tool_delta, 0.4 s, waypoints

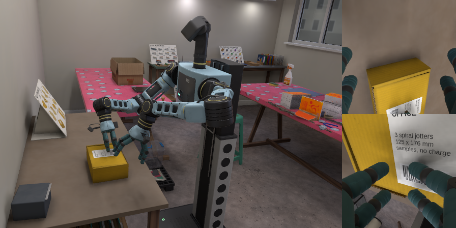R -248 625 1199, 29 86 -42, -25 49 83, 20, tips 19 -18 131, 19 18 131, -19 19 131, -19 -18 131. L -138 558 1017, -39 91 -15, -85 -42 -33, 105, tips 19 61 132, 19 -60 132, -19 -60 132, -19 60 132. Base. Camera 729, 2 34 94, 100 -6 0

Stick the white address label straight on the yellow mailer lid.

R500509514500499500499t500500499i500500500m500500500r500500500 L500500500499500500507t500504499i500494499m500494499r500506499 B500500500
